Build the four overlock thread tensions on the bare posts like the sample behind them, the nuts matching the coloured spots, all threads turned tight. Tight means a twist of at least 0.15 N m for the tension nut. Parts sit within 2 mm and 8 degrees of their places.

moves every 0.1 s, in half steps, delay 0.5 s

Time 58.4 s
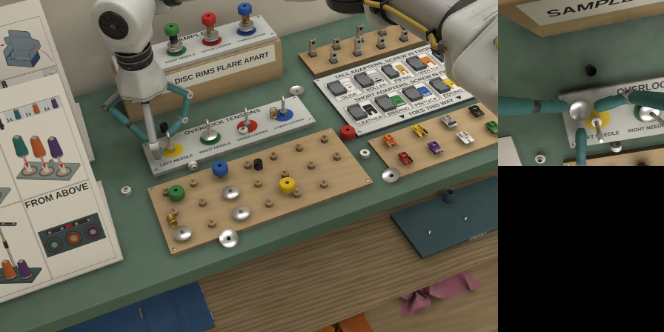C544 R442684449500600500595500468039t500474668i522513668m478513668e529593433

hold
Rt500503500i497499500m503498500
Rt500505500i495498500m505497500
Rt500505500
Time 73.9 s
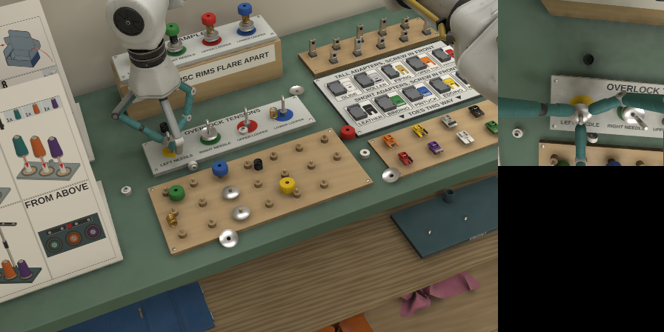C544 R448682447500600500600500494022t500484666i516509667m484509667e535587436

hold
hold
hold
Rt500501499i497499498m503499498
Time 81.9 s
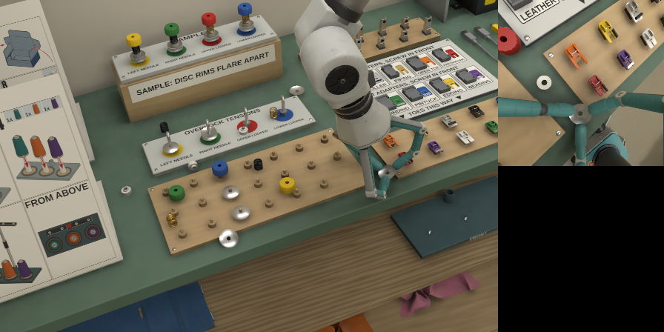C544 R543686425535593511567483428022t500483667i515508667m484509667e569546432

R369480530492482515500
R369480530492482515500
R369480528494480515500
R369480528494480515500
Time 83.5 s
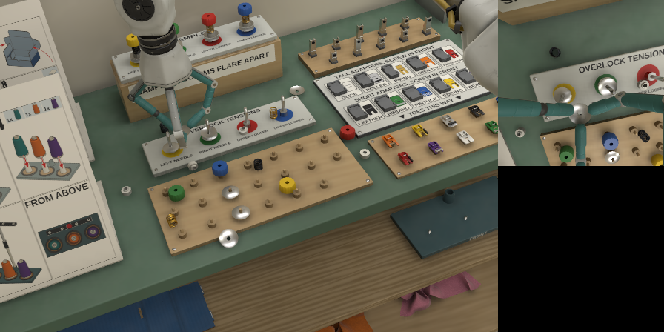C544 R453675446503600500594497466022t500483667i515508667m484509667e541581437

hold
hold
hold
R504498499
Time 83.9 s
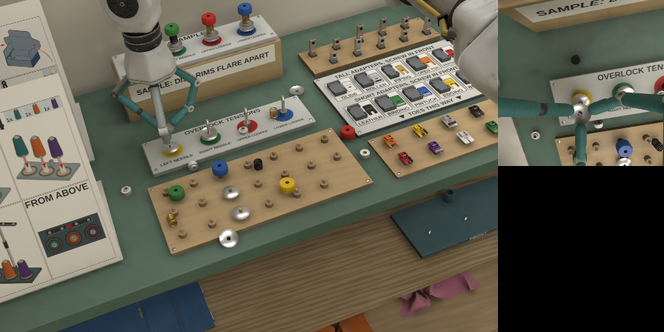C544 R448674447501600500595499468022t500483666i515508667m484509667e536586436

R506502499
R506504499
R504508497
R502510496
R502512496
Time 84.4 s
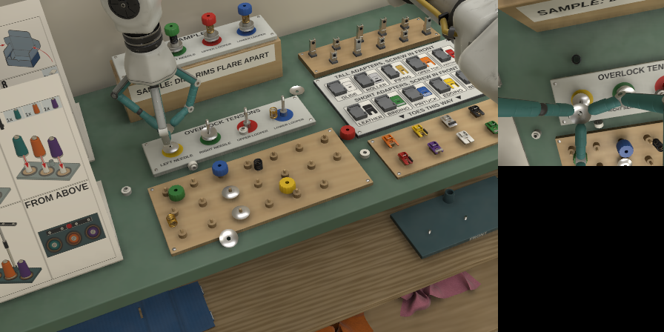C544 R448674447500600500595500468022t500483666i515508667m484509667e536585436

R504510499
hold
hold
R502498500
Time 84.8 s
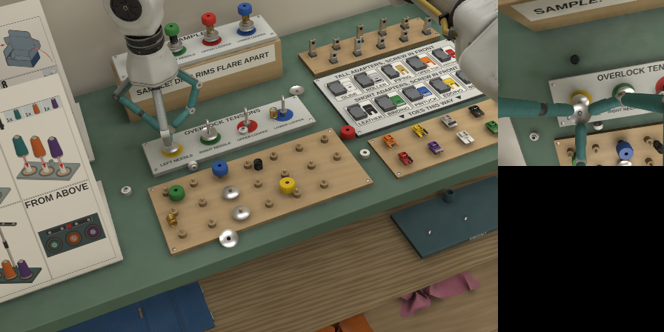C544 R448676447500600500595500468022t500483666i515508667m484509667e537585436

hold
R500496498
R501496496
R503496494
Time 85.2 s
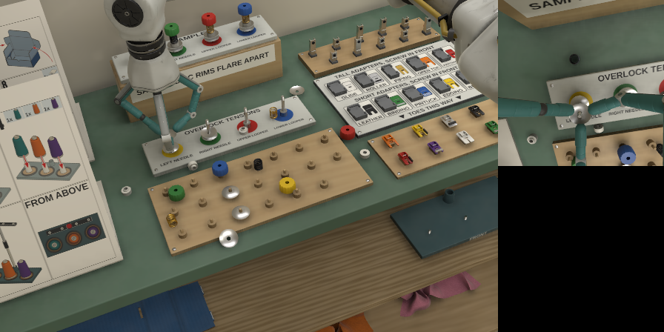C544 R448678447500600500595500468022t500483666i515508667m484509667e536586436

R504498497
R504502499
R502506498
R502508498
R502510498
R502510498
R502512498
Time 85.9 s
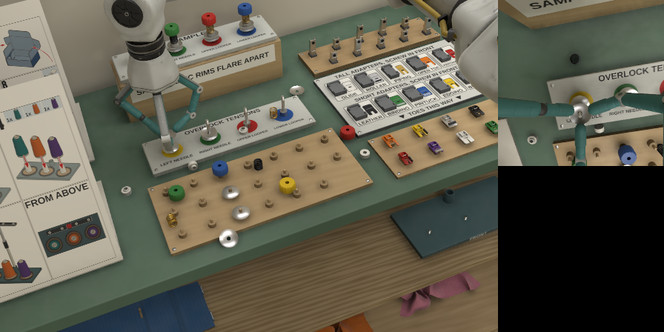C544 R448678447500600500595500468022t500483666i515508667m484509667e536586436

R502512498
R502512498
R502512498
R504510499
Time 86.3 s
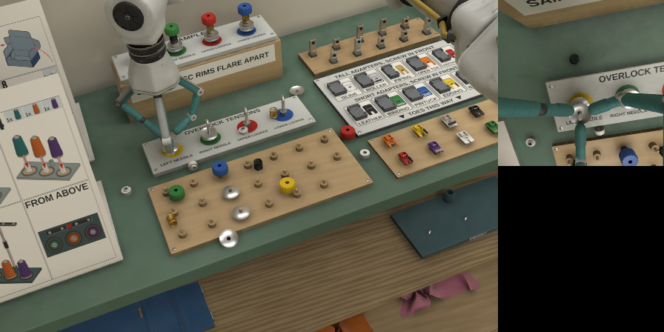C544 R448680447500600500595500468022t500483666i515508667m484509667e536586436

hold
hold
Ri498497499m503498499
R502498498i498498499
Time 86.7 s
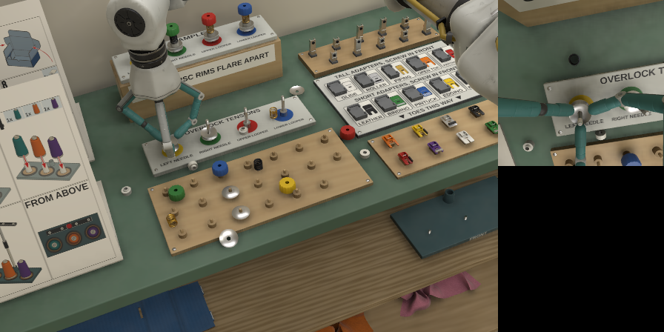C544 R448682447500600500595500468022t500483666i515508667m484509667e535587436

Ri497497499
Ri497498499
Rt500501500i499499500m501499500
Rt500499500i501500500m500501500
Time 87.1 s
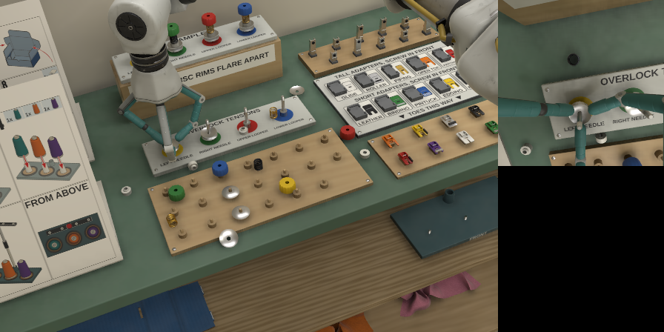C544 R448684447500600500595500468022t500483666i515508667m484508667e535588436

Ri501501500m499501500
Rt500498500i502501500m498501500
Rt500497500i503502500m497501500
Rt500495500i505503500m496502500
Rt500494501m496503500
Ri503502500
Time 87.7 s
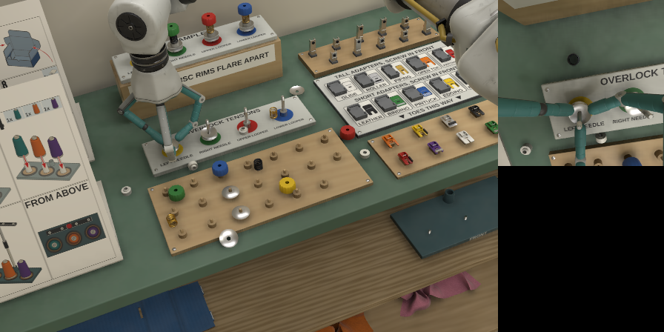C544 R448684447500600500595500468022t500483666i516508667m484509667e535588436

hold
hold
R502492498i500501500
R502484496
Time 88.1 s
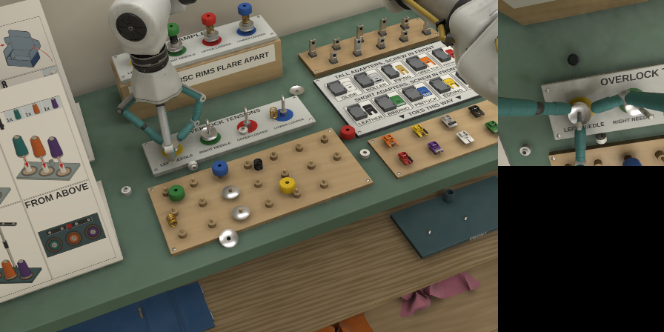C544 R448684447500600500595500468032t500478666i520511667m480511667e535588436

R511458495
R523430495
R553424495
R582440492
R606462487e583418511
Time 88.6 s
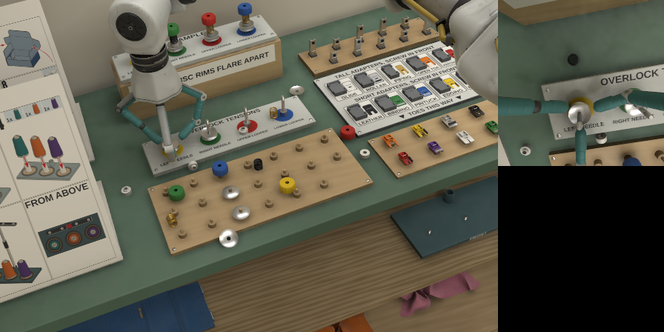C544 R448684447500600500595500468037t500475667i522513667m478512667e535588436

R617476485e588418505
R621484485e591424499
R623488487
R623488487
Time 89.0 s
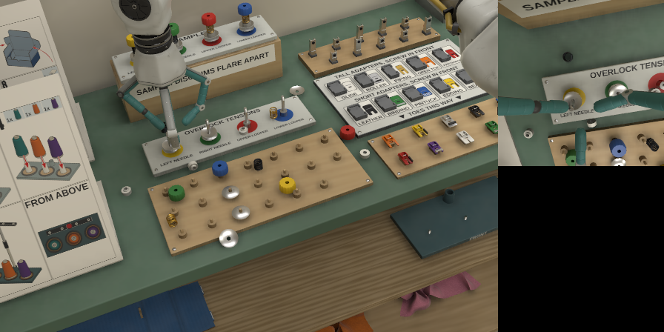C544 R453674446500600501595501468037t500475667i522513667m478512667e540582437

R623488485
R623488485
R623490485e587456479
R612498488
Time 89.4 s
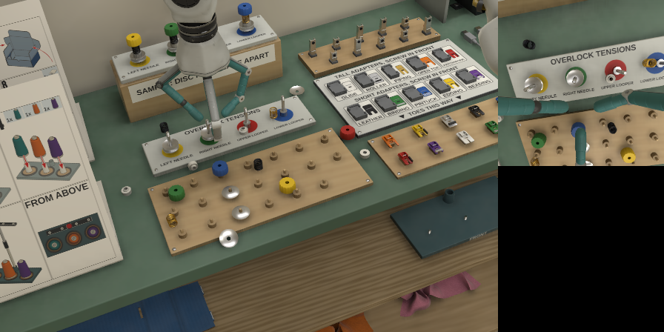C544 R472670444499600501595501468037t500475667i522513667m478512667e555567438

R598510488
R568514490
R535508494
hold
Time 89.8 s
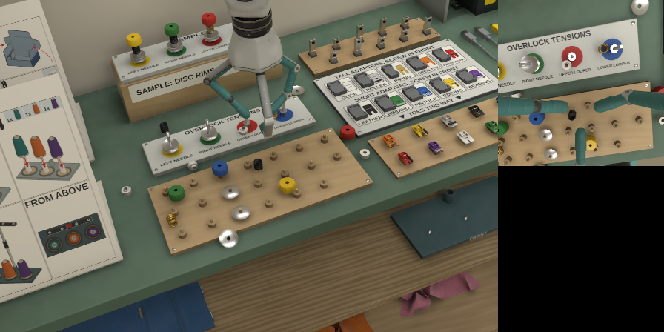C544 R493668442499600501595501468037t500475667i522513667m478512667e571554435

hold
hold
Rt500502503i499500502m501500503
Rt500518514i501502517m499501517
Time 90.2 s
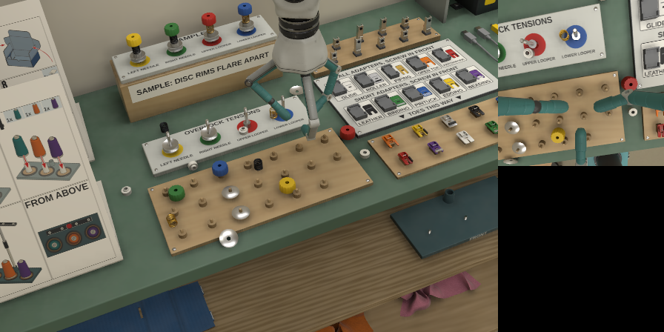C544 R509670441499600500595501468037t500475667i522513667m478512667e583548431

Rt500542522i485495535m514492535
Rt500563516i476492537m521487537
Rt500573496i475491523m522486523
Rt500558483i485495507m513492507
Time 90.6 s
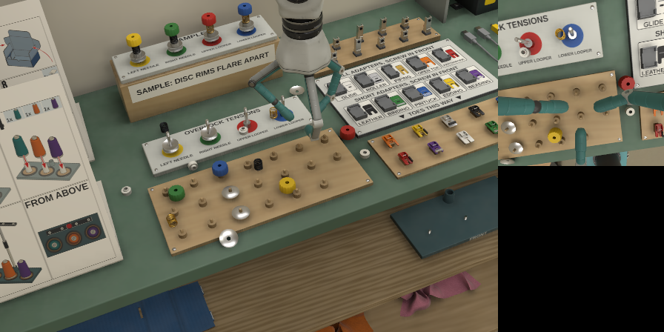C544 R509670441500600500595500468037t500475667i522513667m478512667e584548431

Ri493497500m506496500
Rt500510494i498499499m501501499
Rt500487509i493493491m508498492
Rt500461520i500495473m501502474
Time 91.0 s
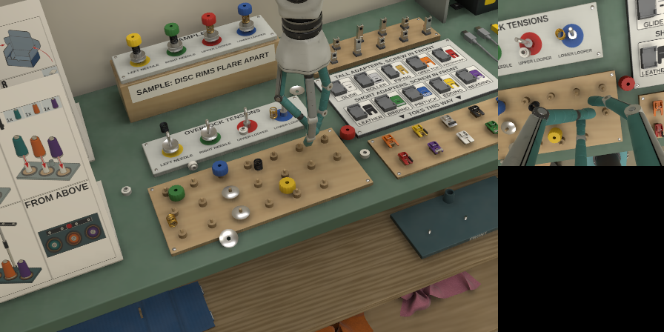C544 R509670441500600500595500468025t500532692i508510709m489506710e584548431

Rt500437521i512500447m490510448
Rt500445513i517503446m482515448
Rt500471504i515503464m482514469
Rt500480506i503503483m496508484
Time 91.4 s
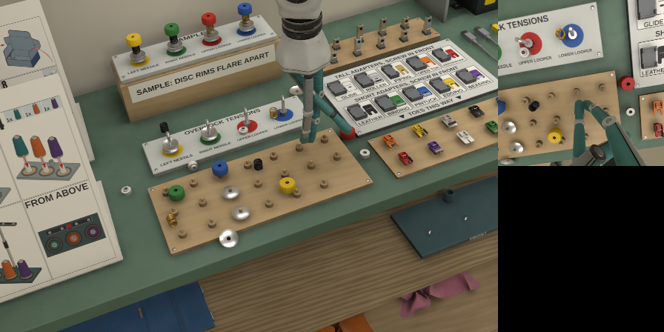C544 R509670441500600500595500468045t500575676i500508712m497498711e584548431

Rt500492501i503501496m498502496
hold
R513498496500510500500i500500499
R541496491500536500500
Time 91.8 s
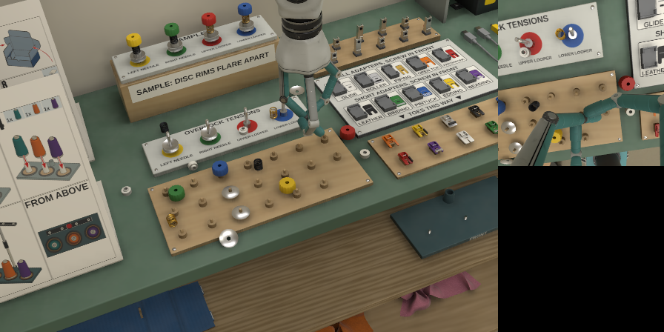C544 R509670441500600500595500468012t500514697i510506655m489503655e584548431

R574498487500568500500
R603502483500596500500e549456464
R615510480500608500500e549456460
R609516482500604500500e543464465
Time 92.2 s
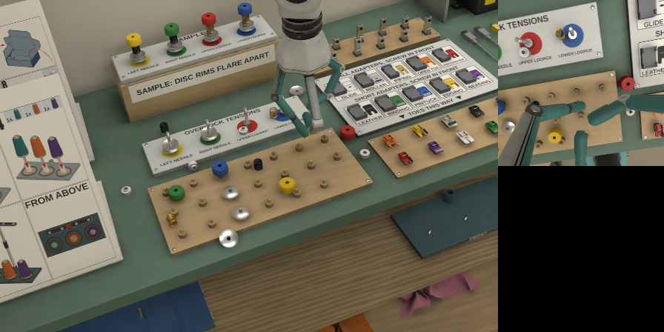C544 R509670441500600500595500468009t500501700i514508646m486507646e584548431

R589516485500584500500e528474473
R552510490500550500500
R523504495
hold
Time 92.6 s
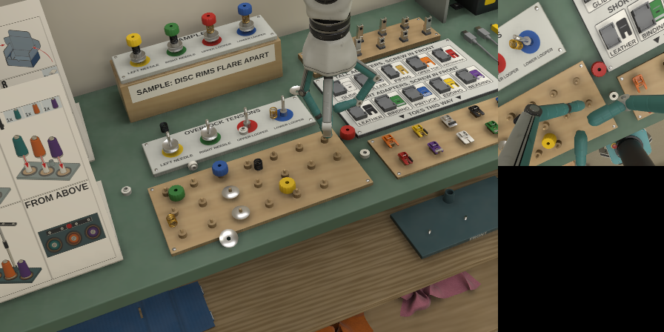C544 R522671439500600500574500433008t500500700i514508646m486508646e590542427

hold
hold
R501512494
R499524492
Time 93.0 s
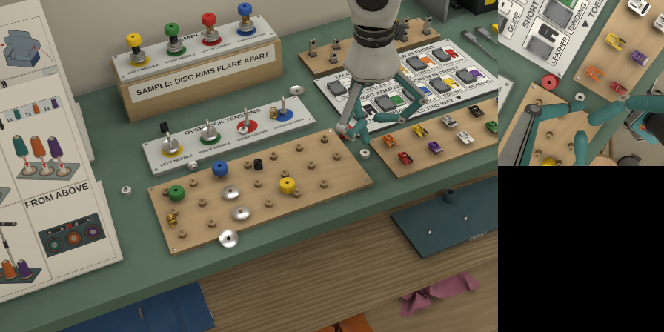C544 R535673437499600500538501407008t500500700i514508646m486508646e596535421

R499528494
R499524496500500500500
R501514496
R501508496
R500504498
